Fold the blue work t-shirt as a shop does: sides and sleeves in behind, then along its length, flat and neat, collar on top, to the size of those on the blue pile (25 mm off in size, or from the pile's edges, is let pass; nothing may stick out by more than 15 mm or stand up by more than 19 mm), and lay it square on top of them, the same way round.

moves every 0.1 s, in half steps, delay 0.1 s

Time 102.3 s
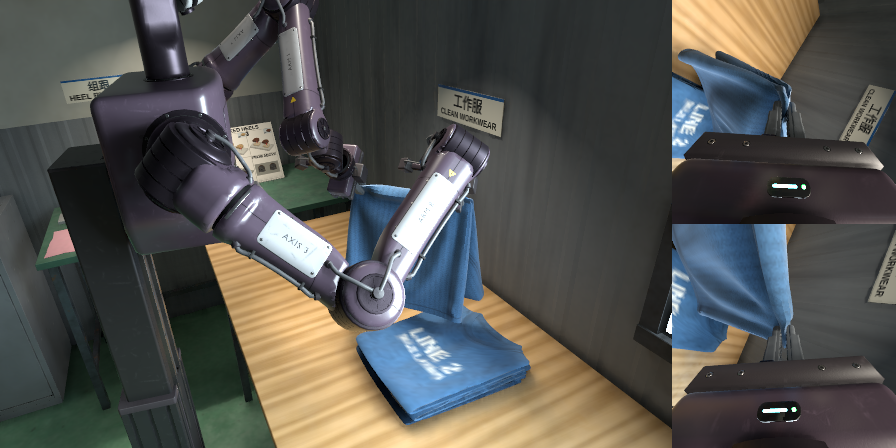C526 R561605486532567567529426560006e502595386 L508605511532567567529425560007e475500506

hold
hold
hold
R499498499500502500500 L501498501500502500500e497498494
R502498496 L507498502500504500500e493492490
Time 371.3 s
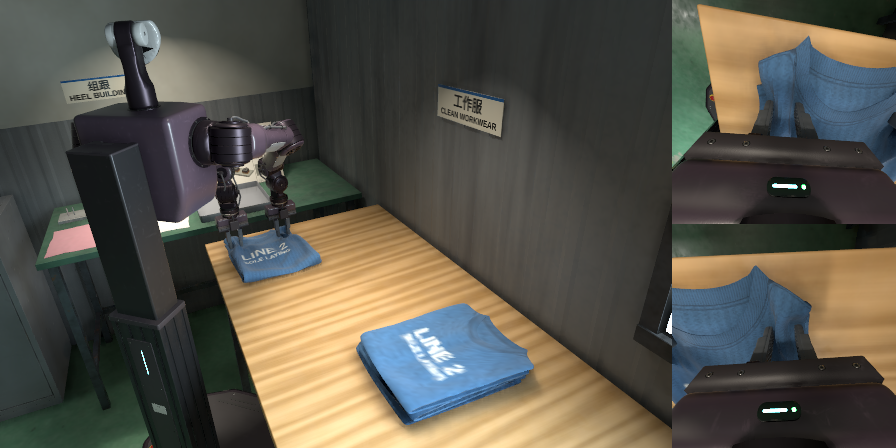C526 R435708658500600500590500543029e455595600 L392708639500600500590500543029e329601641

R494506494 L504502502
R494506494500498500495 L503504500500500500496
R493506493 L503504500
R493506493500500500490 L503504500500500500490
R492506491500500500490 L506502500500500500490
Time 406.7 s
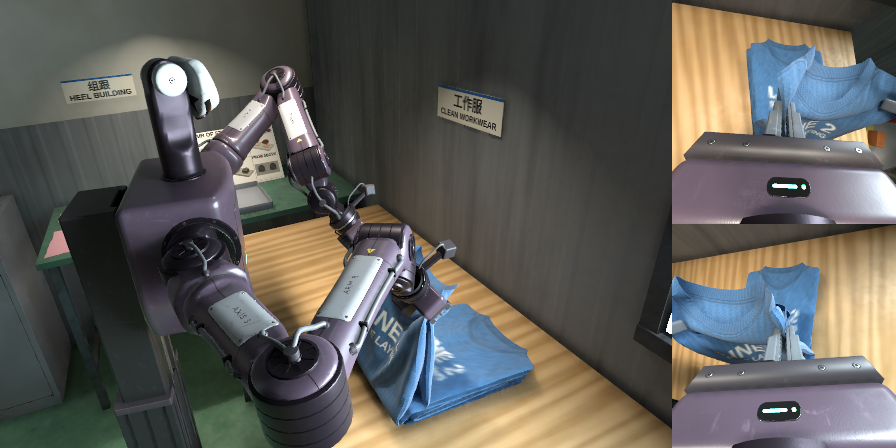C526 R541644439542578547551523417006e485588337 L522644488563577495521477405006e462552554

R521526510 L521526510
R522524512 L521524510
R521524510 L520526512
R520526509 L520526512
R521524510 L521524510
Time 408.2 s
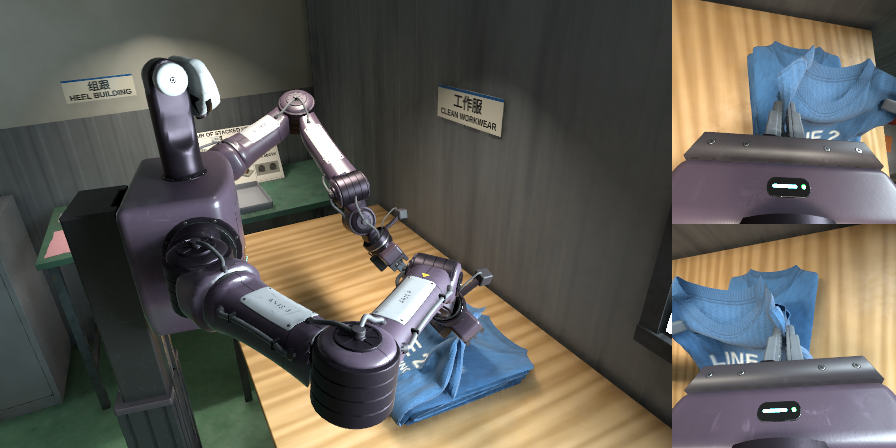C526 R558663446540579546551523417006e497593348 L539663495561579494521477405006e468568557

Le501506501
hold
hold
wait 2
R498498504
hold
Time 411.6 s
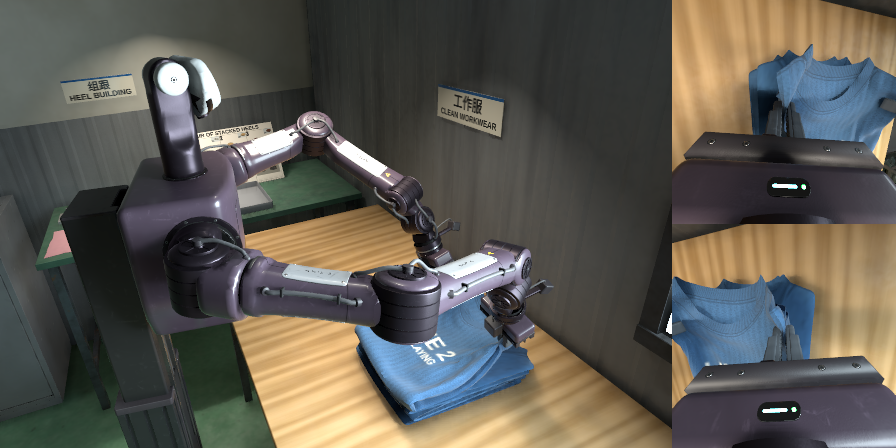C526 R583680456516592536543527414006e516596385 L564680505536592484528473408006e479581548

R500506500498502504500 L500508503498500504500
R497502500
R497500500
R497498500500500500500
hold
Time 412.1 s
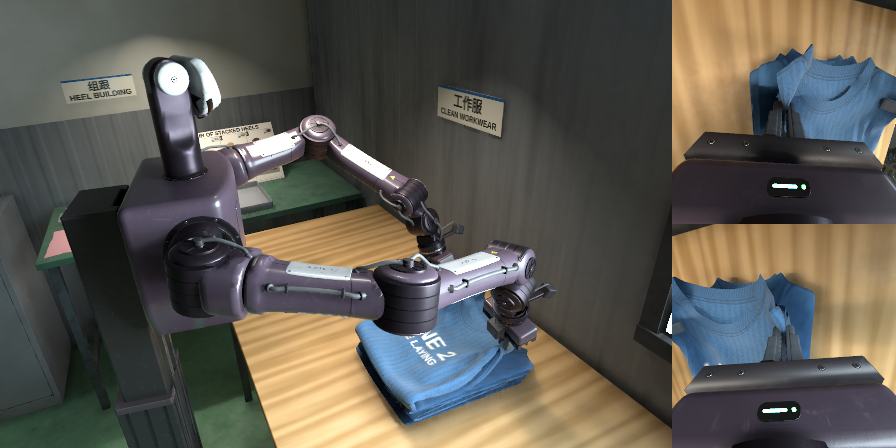C526 R584682456513593535542527413006e516597388 L564682505534593483529473408006e480582547

hold
hold
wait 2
Re500524511
R497498500e497540511
Re498542516
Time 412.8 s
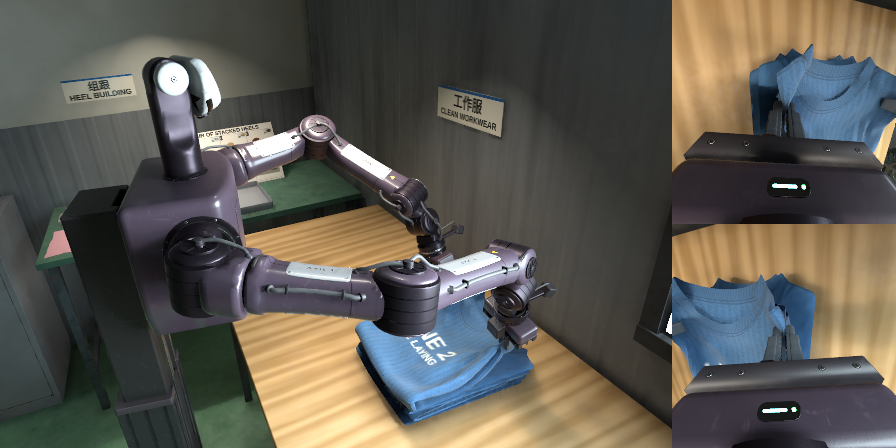C526 R584682457513593535542527413006e516601388 L564682505534593483529473408006e480582547

Re497538517
Re498532518
Re497532520
Re495534521
Re495530521
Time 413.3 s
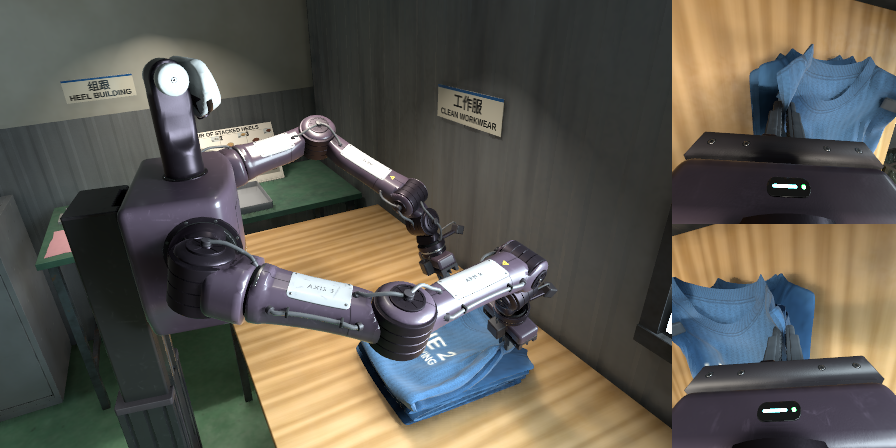C526 R584682456513593535542527413006e514611389 L564682505534593483529473408006e480582547

R497498500e495528524
Re494528525
Re494526525
Re494524525
Re494522525
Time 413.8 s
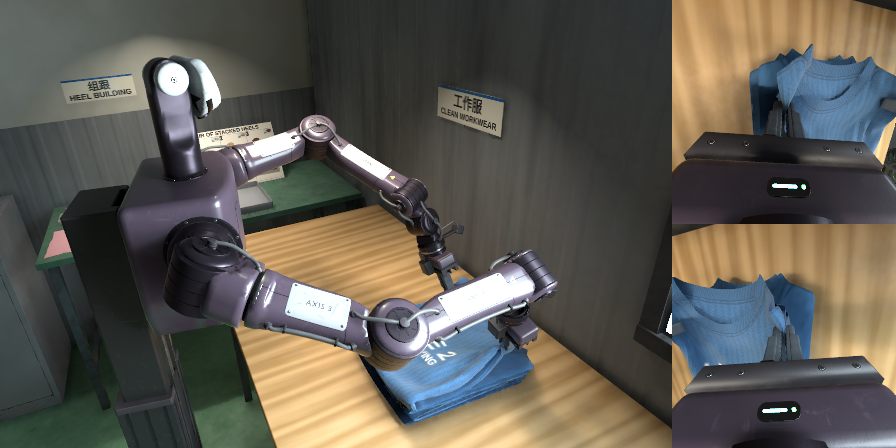C526 R584682456513593535542527413006e511619393 L564682505534593483529473408006e480582547

Re492522527
Re492520527
Re492518527
Re492518527
Re491518528
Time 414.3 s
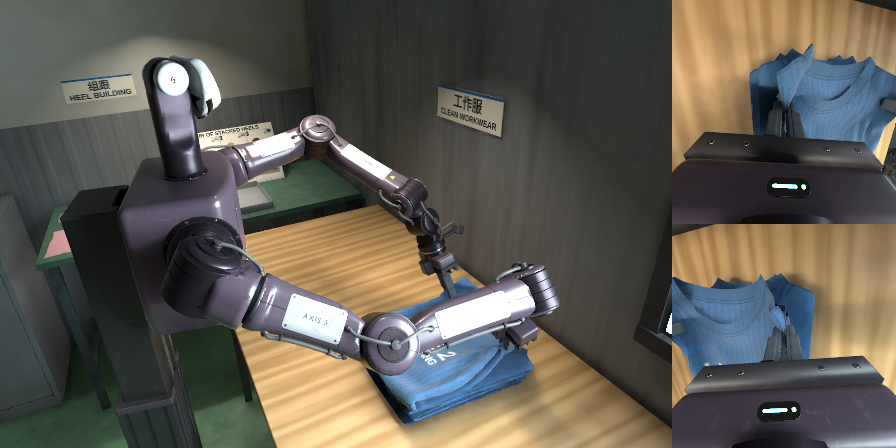C526 R584682456513593535542527413006e508627398 L564682505534593483529473408006e480582547

Re489518529
Re489516529
Re489516529
Re488516531
Re487516529
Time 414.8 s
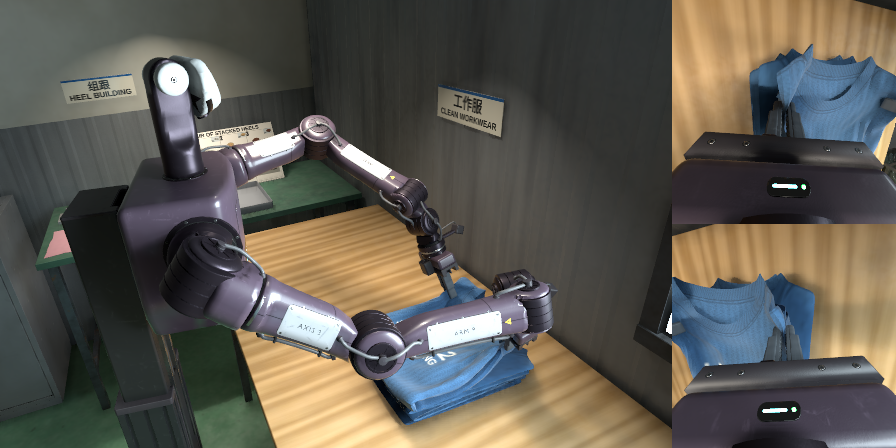C526 R584682456513593535542527413006e504633406 L564682505534593483529473408006e480582547

Re485514528
Re484514529
R497498500499500501500e490508524 L499500499
R497500500e501498510 L500504500499500501500
R499504501498500504500e511486500 L501508501497500506500
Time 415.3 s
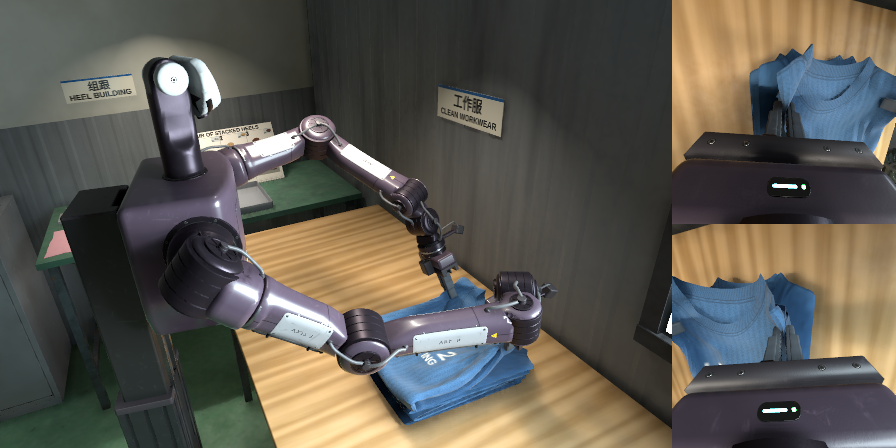C526 R584682457512593535542527414006e500636413 L564682505534593483529473408006e480582547

R501510501497500508500e520474498 L504510502497500508500
R503512500496500510500 L504514502497500508500
R503512500497500508500 L503514500497500508500
R501512501497500508500 L501514501496500510500
R500510503497500508500 L501514501496500510500
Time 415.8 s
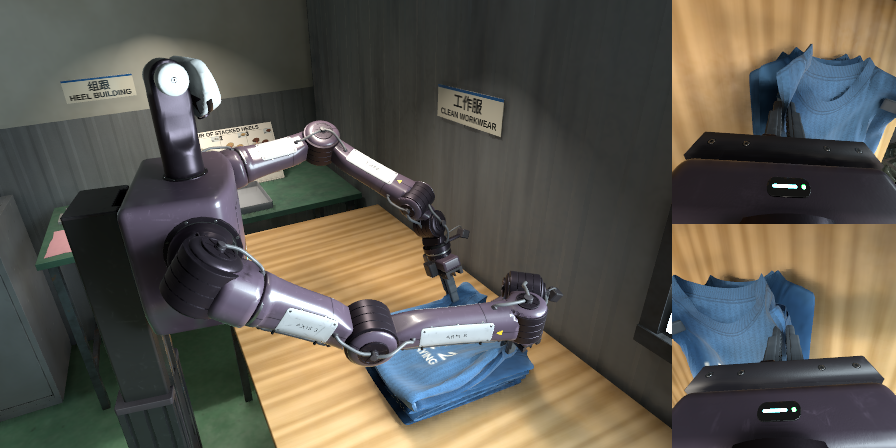C526 R585686457504595532541528413006e505630412 L566686506526594480532472409006e483586542

R499510501497502508500 L501512504497500508500
R500512500496502507500 L501512501497502508500
R500512500496500507500 L501512501496500507500
R500510500497500508500 L500512500496500507500
R497510500498502507500 L499514501498500507500
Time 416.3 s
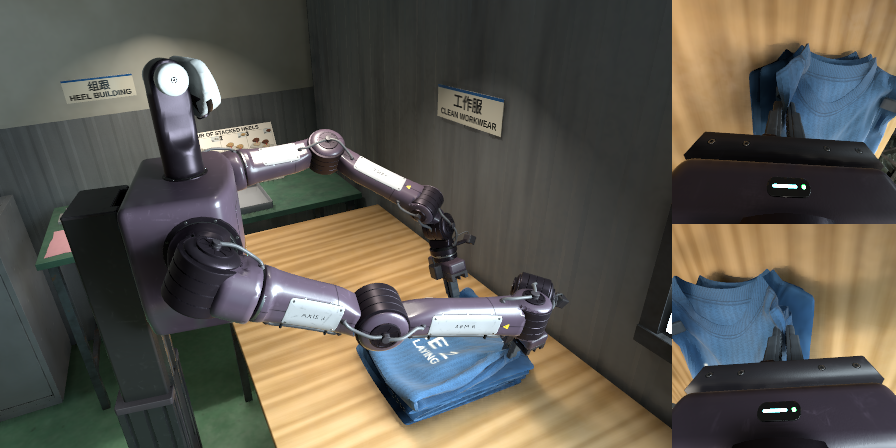C526 R586690458496596529538528412006e510620413 L567690506518595476534471410006e486590537

R497510500497502506500 L500512500498500507500
R494510500496500504500 L500510500497500506500
R492508500497500503500e500494511
Re497504508 L499504499499500501500e506522486
R490506501499500501500
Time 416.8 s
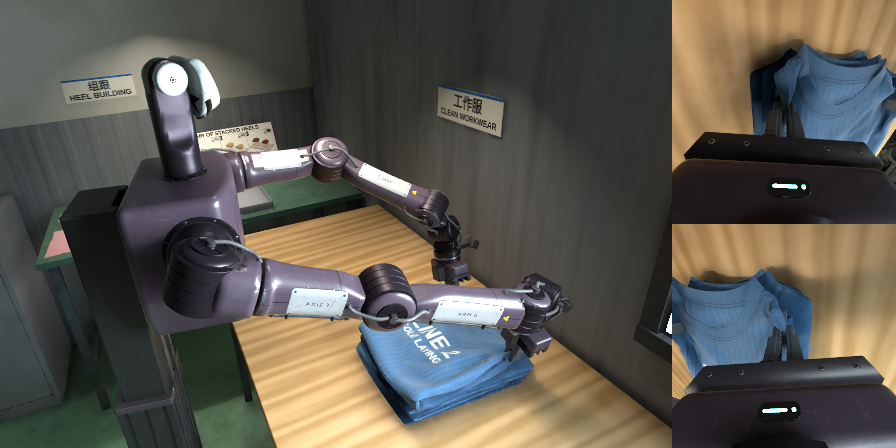C526 R587692458492596527537528411006e511616414 L567692507513596474535471411006e487594533

hold
hold
hold
R493498498 L497498500
hold
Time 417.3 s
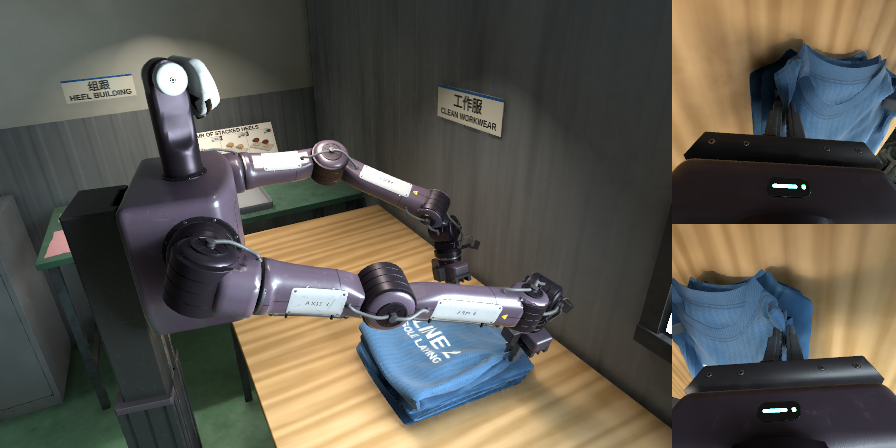C526 R587692458491596526537527411006e511615415 L568692506513596474535471411006e488594533

hold
hold
hold
R493496498 L497498500
hold
hold
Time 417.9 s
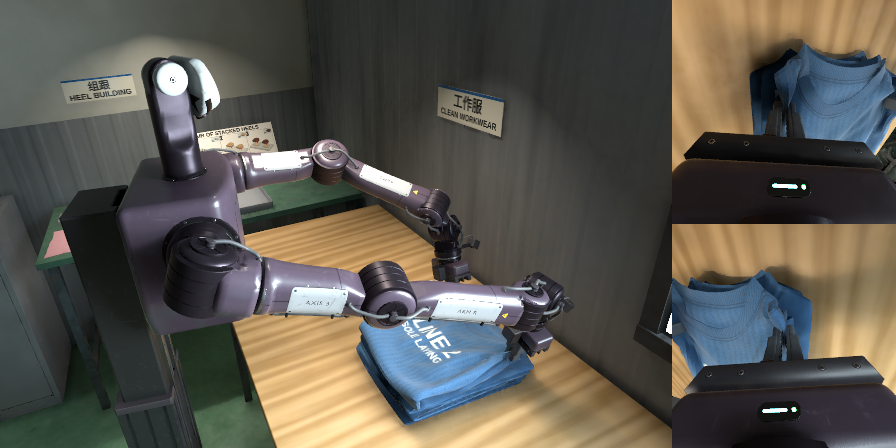C526 R588691458491596526537527411006e512614415 L568692507513596474535471411006e487594533

hold
R492496497 L497498500
hold
hold
hold
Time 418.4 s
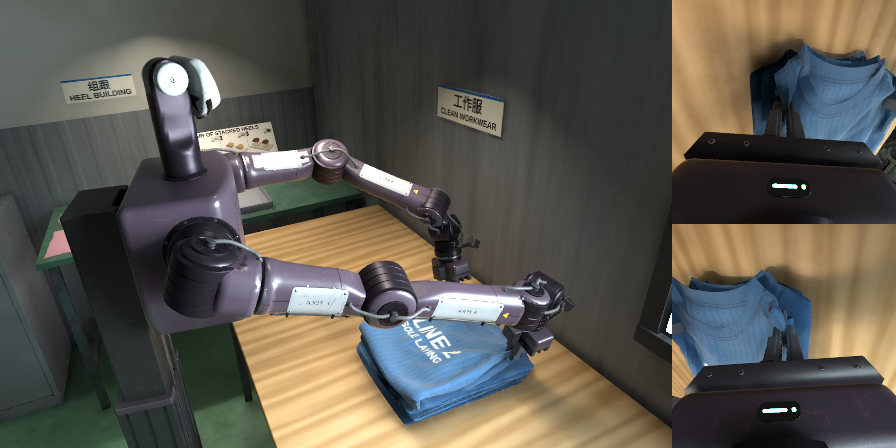C526 R588691458491596526537527411006e512614415 L568692507513596474535471411006e487594533

hold
R492500500500500500515 L496500498500500500509
R489506500500500500509e496510504 L496504498
R487508501e493516504 L497506500
hold
R492498500501500499500 L496502498
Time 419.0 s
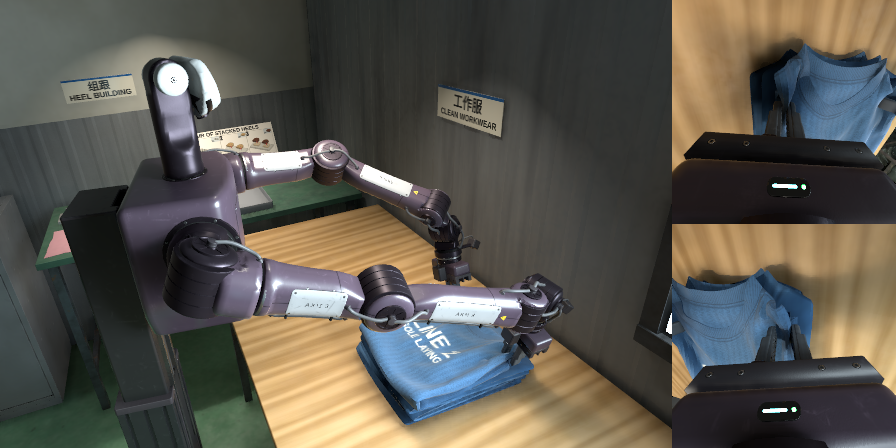C526 R587693458491596526537528411021e511617415 L568692507512596474535471411014e488594532

hold
hold
hold
hold
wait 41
R492496497499500499505 L494500500503500500505
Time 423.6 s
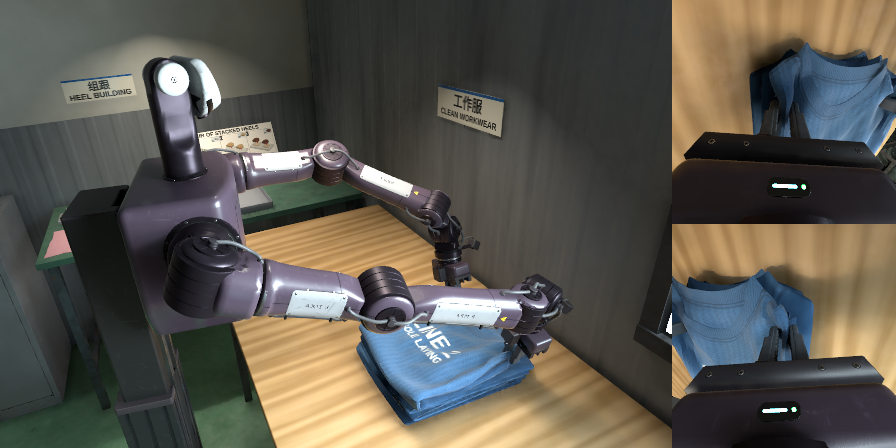C526 R587693458491596526537528411015e510617415 L568693507513596474535471411015e488594533

R492496494492500497500 L494498503508500503500
R493496493490500496510e494512508 L493498504510500504510
R493496493490500496500 L493498504508498503500
R493498493492500497515 L494498506508498503505
R494496494494500497500 L494498506508500503500
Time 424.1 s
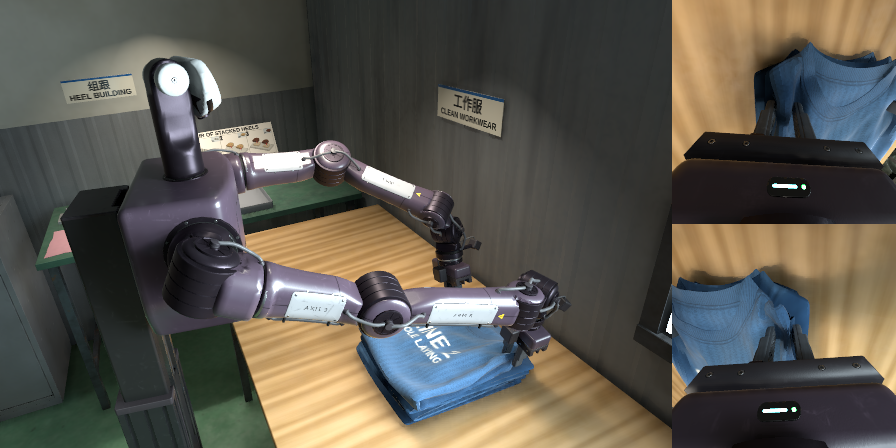C526 R588693457494598519538520409030e509620416 L567693508510598482537479409030e489594528

R493498493494500497505 L493498504506500503505
R493498493494500497500 L493500507506500503500
R493496493496500498505 L493500507504500502505e503516480
R493496493496500498500 L493500504504500502500e505518479
R495496491496500498506 L493498507504500502506e503514480
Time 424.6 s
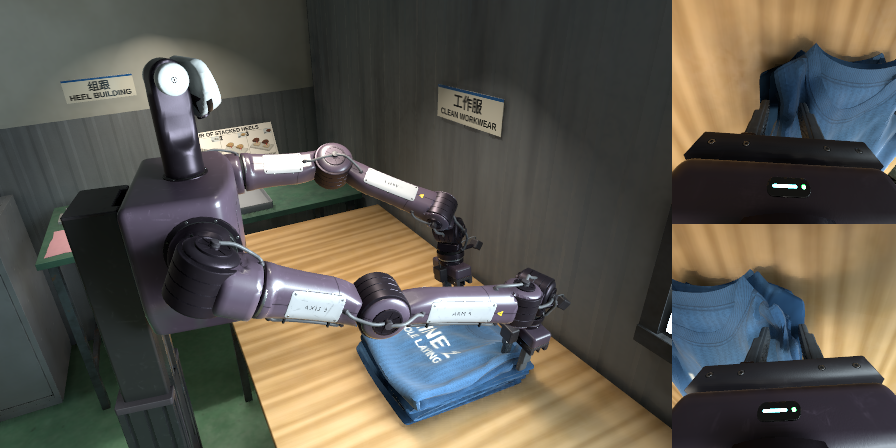C526 R588693455496599514538514409040e509621417 L567693509508599487537485408040e490595525

R495498491496500498500 L491498505504500502500
R496496493497500497506 L491498505504500502506
R493498493497500497500 L491500505
R495496491499500499506 L491498505503500500506
R496496493497500500500 L490498507
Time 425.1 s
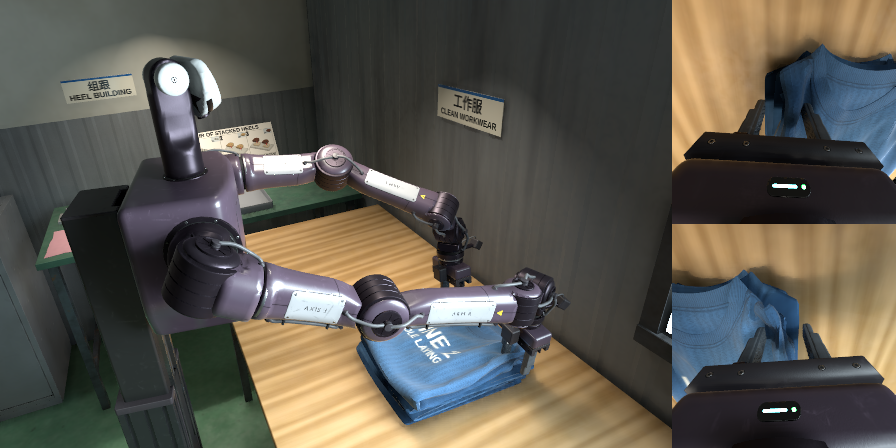C526 R589693454497599511538511408058e508622416 L566693511506599490537488408058e490595525

R494496494 L493498504503500500500
hold
hold
hold
L494498503
hold
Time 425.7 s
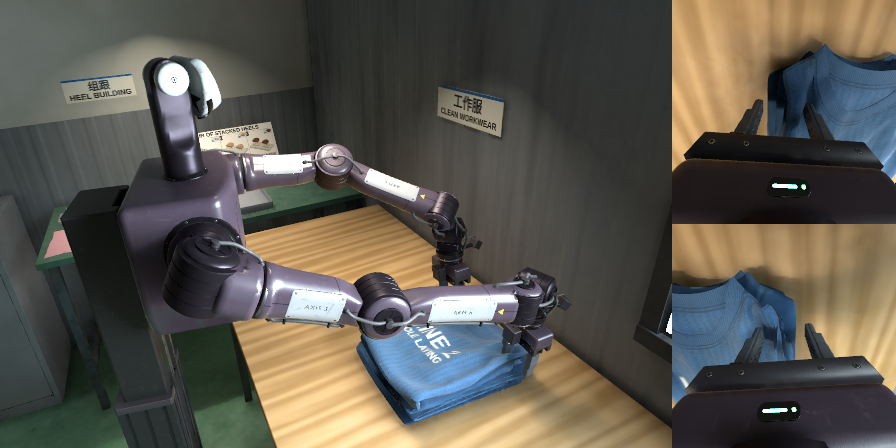C526 R589693453497599510538510408058e509621416 L566693511506599491537489408058e490595525

hold
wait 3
L493498498
hold
L492498500
hold
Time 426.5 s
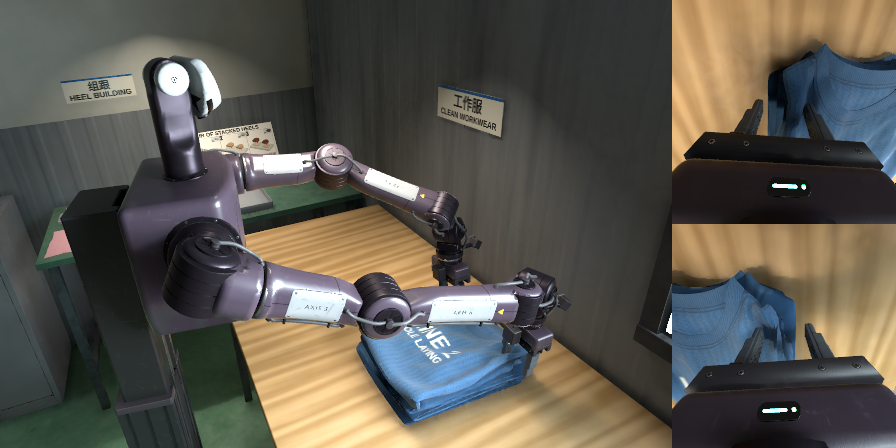C526 R589693453497599510538510408058e509621416 L566693511506599491537489408058e490594525

hold
hold
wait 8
Re496506504
hold
Re493510507
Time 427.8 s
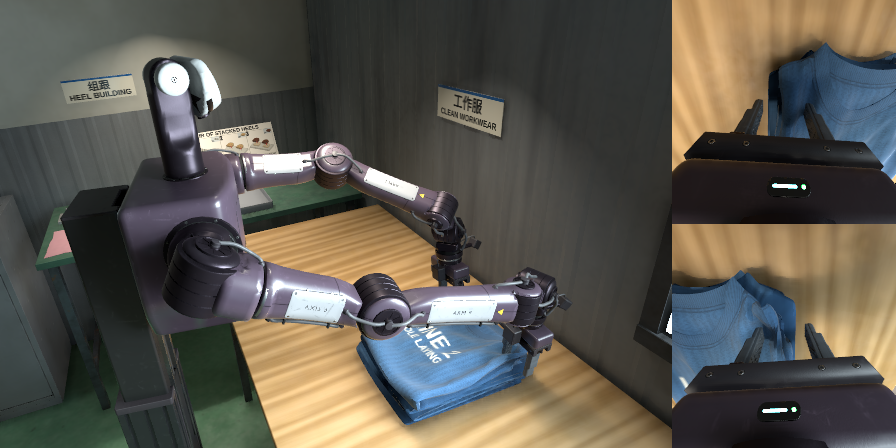C526 R589693453497599510538510408058e508623417 L566693511506599491537489408058e490594525

R493492498 L496494501
R493490498e503490500 L494490500
R494482497e504488499 L494486500
R493478496e504492499 L494482500e502506490
R492474497e501494499 L493474501
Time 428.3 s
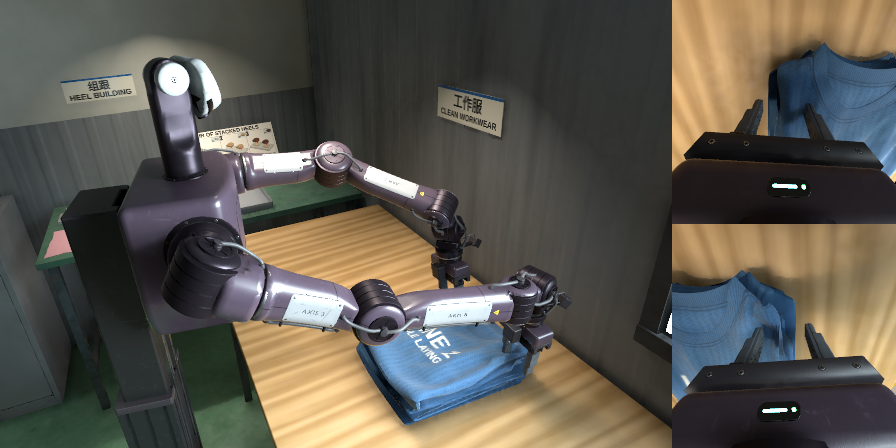C526 R589690453497599510538510408058e506625417 L566691511506599491537489408058e489593526

R492468497e504492499 L491470503
R492466497 L491468503
R493466496 L491466503
R493468496502502496500 L490466501499498499500
R492468497503502494500 L487466501499498496500
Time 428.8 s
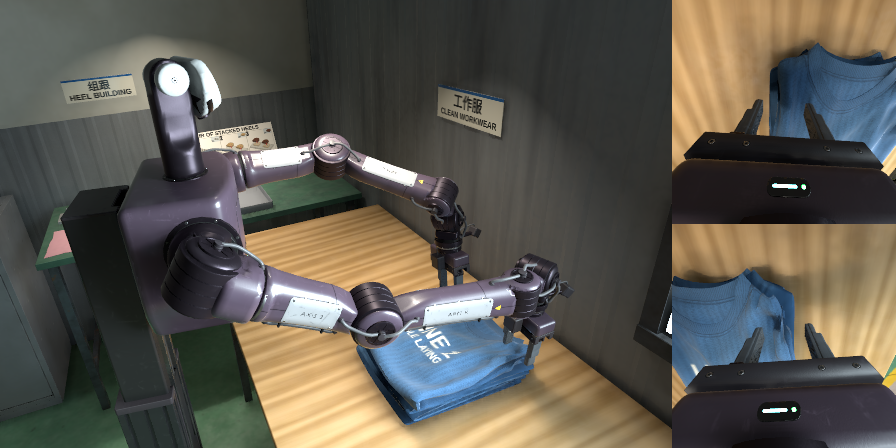C526 R589682452498599510538510408058e505628417 L565682512507599491537489408058e488587531

R489468497503500494500 L486464503499498493500
R487468495502500493500 L482462504500498492500
R485470493502500493500 L477462502500498492500
R483468491503500494500 L476460501499500493500
R483468491503502494500 L473460501499500493500
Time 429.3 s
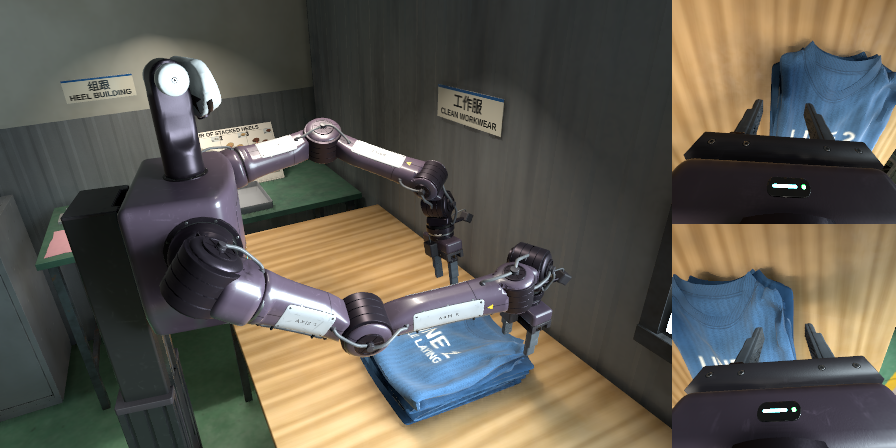C526 R586674450505599512538510408058e500634420 L561673513514599490538486408058e482580543

R482468490503502494500 L470458501499498493500
R478470488503500494500 L465458501499498493500
R478468488504500493500 L462458501499498493500
R475470488503500494500 L460458502499498493500
R476470487502500493500 L460458502499500493500
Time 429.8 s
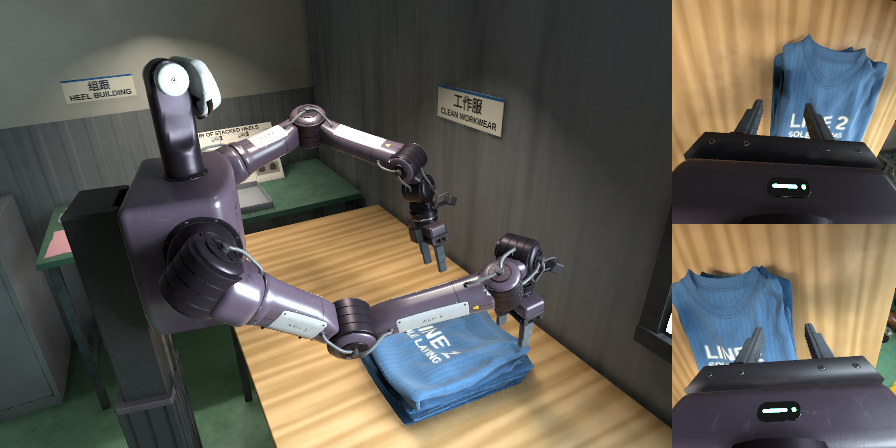C526 R582666447511598516537511408058e494639425 L552661513521597490538482409058e472574556

R478474488502500493500 L463462502499500493500
R480480488502502496500 L469468499
R485484490 L477478500500500497500
R490490493501500499500 L483484500
R493494496
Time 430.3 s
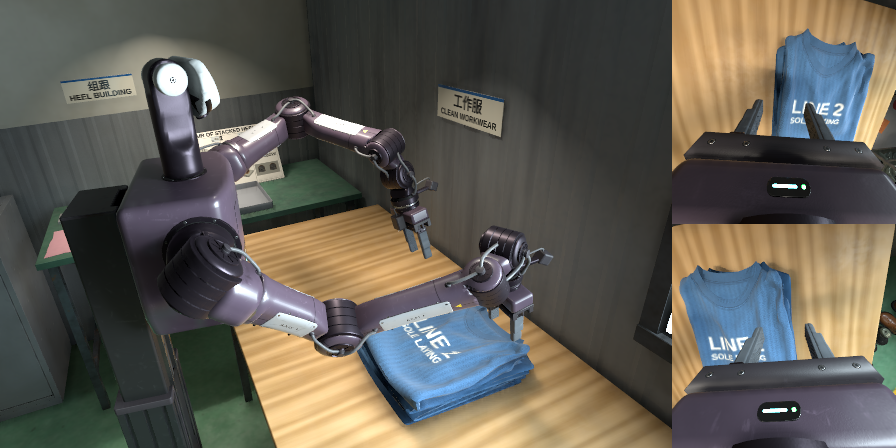C526 R577660445516597517537510408058e490641428 L545653514526596489537479409058e465571562

L496496498
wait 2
R499498499 L497498497
hold
L499498496
L500498494
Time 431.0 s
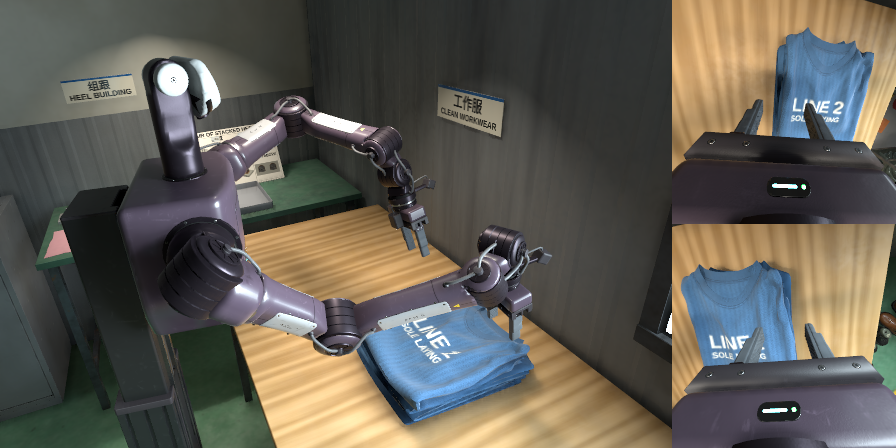C526 R576660445516597517537510408058e489641429 L543652514526596489537479409058e465571562

hold
L499498499
hold
hold
R499498499500504500500
R500498500499510501505
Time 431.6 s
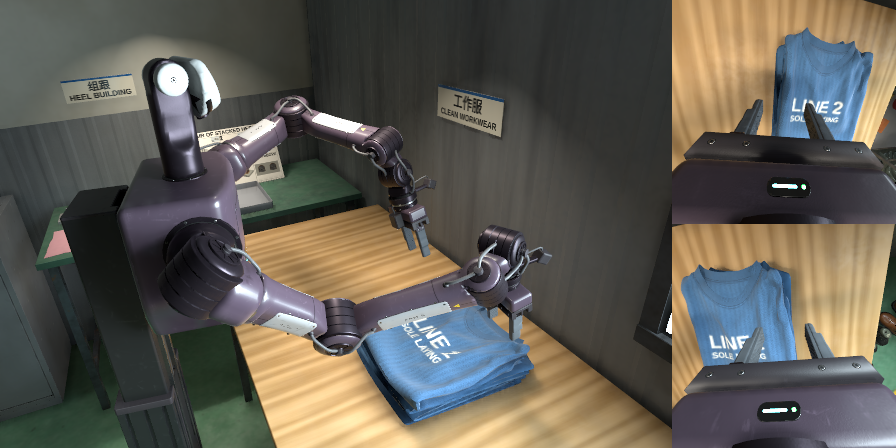C526 R576660445516597517537510408058e489641429 L544652513526596489537479409058e465571562

R500500503500516503500
R501500504500520503504
R503502506501524504500
R504502507501530504500
R504502507500534506500
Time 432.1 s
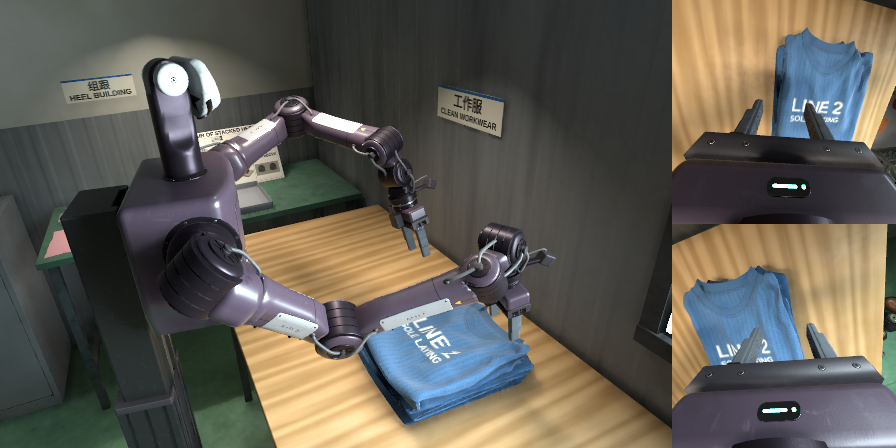C526 R577660446516598514518511402063e490642426 L544652513526596489537479409058e465571562

R503504506500536506504
R504506507500538506500
R504510507500538506508
R503510506500538506500
R501512507500538506503
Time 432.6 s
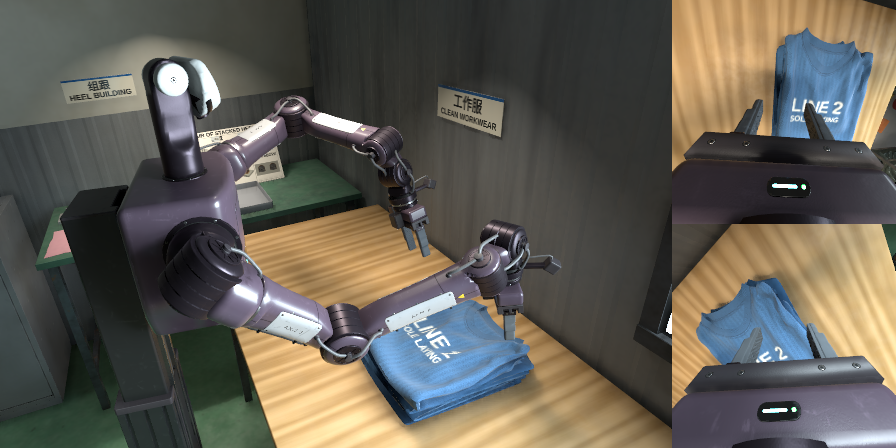C526 R579662449514599508482511402070e492642423 L544652513526596489537479409058e465571562

R501512507500536506500
R501512507500536506500
R500514506500538506500
R500516506500538506505
R501516504500538506500
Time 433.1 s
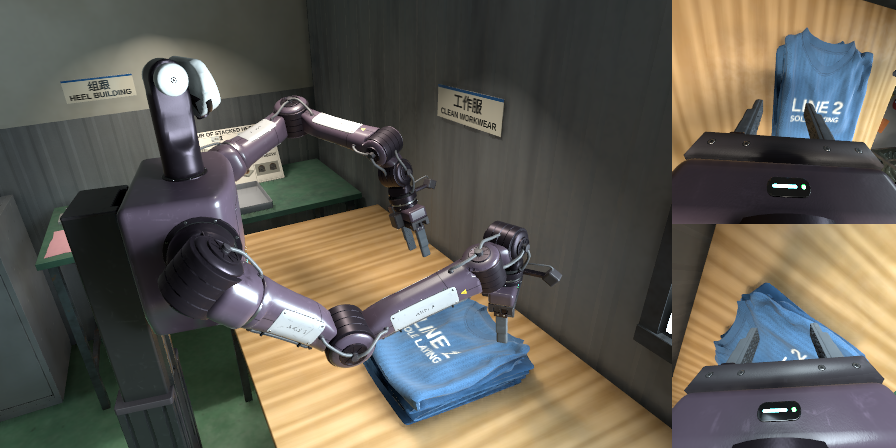C526 R580667451510599503447508416077e494640421 L544652513526596489537479409058e465571562

R500516506500538506500
R497518506500536506500
R498518504500536506505
R498518504501538507500
R498518504501538507500
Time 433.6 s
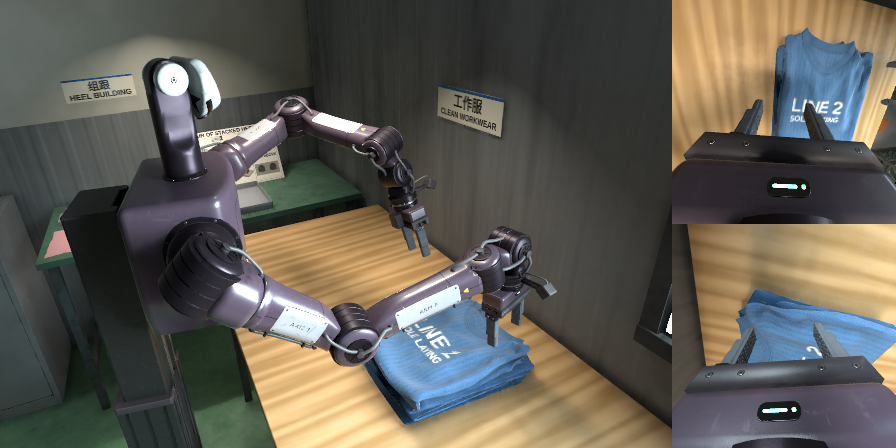C526 R581672453504600500420504440083e496638420 L544652513526596489537479409058e465571562

R497520506500534506500
R497522506498528504500
R497522503500516503500
R497524503500506500505
R497524503
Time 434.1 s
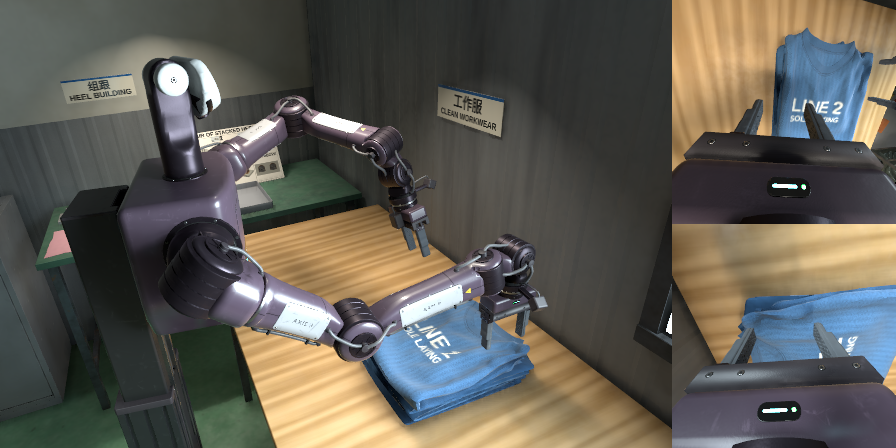C526 R581679454500600500407500462083e497637421 L544652513526596489537479409058e465571562

R497522500
R497516500
R497510500501498499505
R497504500500500500497
R497500497500500500500
